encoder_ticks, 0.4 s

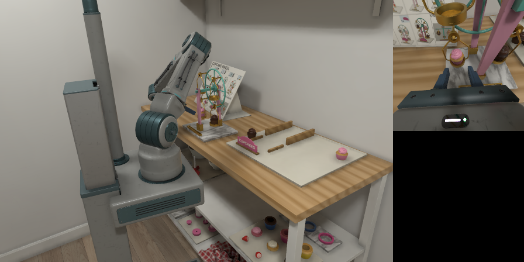R joints -38 52 54 113 -105 83 -42, 337 482 965, 80 11 -59, 14 -99 0, 45. Torso joints 548. Base. Camera -108 -881 1464, 30 87 -39, 94 -35 -5
1621,2636,2657,3334,852,2994,1575,45,548,0,0,2048

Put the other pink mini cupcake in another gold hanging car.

1694,2502,2744,3484,952,3033,1609,58,547,0,0,2048
